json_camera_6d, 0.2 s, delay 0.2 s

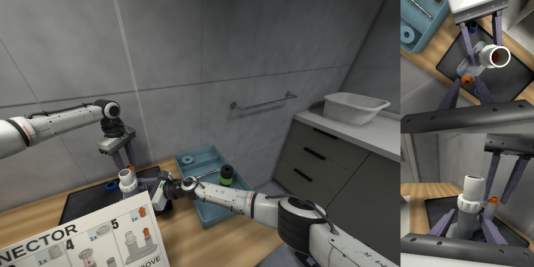R -271 229 561, -94 18 30, 17 -52 84, 74. L -304 141 607, 0 85 53, -30 51 -81, 44. Base. Camera 566, 0 -85 -53
{"right": {"position": [-0.271, 0.229, 0.561], "rotation": [-0.303, -0.834, -0.461, 0.165, -0.522, 0.836], "gripper": 0.074}, "left": {"position": [-0.304, 0.141, 0.607], "rotation": [0.953, 0.158, -0.259, -0.303, 0.505, -0.808], "gripper": 0.044}, "base": [0.000, 0.000, 0.000]}

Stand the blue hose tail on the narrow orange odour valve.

{"right": {"position": [-0.235, 0.221, 0.549], "rotation": [-0.303, -0.835, -0.460, 0.166, -0.521, 0.837], "gripper": 0.074}, "left": {"position": [-0.300, 0.109, 0.584], "rotation": [0.985, 0.090, -0.150, -0.175, 0.522, -0.835], "gripper": 0.044}, "base": [0.000, 0.000, 0.000]}
